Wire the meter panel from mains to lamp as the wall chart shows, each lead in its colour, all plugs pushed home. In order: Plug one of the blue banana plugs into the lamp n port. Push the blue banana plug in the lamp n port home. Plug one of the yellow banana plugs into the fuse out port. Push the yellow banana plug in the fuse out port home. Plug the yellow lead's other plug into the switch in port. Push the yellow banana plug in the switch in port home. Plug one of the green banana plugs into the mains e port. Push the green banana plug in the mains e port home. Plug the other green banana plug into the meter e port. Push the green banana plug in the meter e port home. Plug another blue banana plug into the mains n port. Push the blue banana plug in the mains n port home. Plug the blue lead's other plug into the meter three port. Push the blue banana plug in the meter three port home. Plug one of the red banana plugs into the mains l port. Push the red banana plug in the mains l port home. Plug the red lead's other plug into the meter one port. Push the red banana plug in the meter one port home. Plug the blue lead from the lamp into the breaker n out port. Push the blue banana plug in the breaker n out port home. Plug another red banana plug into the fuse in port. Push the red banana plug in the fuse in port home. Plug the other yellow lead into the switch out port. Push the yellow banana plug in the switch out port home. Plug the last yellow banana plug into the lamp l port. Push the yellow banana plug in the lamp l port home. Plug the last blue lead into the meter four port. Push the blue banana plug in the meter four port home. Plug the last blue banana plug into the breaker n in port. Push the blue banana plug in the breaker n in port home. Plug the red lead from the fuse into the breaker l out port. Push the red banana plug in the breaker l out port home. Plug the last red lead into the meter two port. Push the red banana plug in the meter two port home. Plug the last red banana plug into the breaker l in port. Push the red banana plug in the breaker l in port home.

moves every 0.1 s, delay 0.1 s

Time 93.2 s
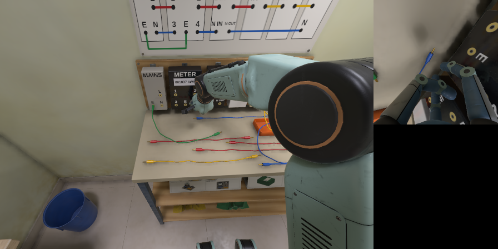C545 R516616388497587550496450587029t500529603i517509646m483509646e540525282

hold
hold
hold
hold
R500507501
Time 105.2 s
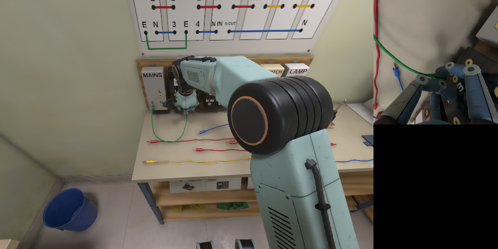C545 R499616386501597526503474597018t500528600i511502629m489504629e531535291

R500500504
R500500504
R500500503
R500500504
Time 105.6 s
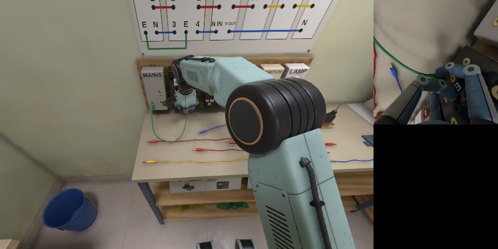C545 R499616387501597526504474597018t500528600i511502629m489504629e531537293

R499500505
R499500506505499500500
R499500506510497500500
R499499507511496500500
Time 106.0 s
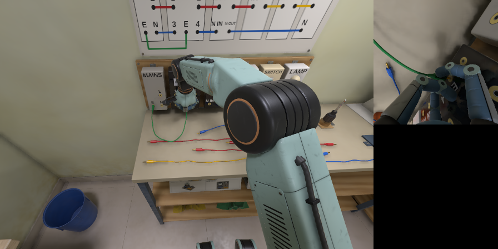C545 R499616389501596528503472596018t500528600i511502628m489504629e530537293

R499499508509497500500
R499499504505499500500
R499498499
hold
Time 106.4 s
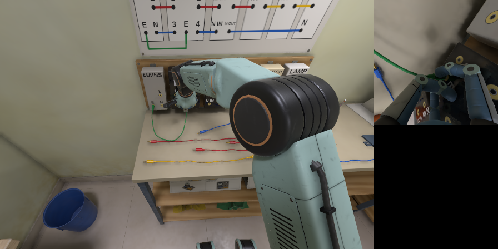C545 R498616392500592540500460592018t500528600i511501628m489502628e531534290

hold
R500499499
hold
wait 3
Rt500500502i512507506m488507506
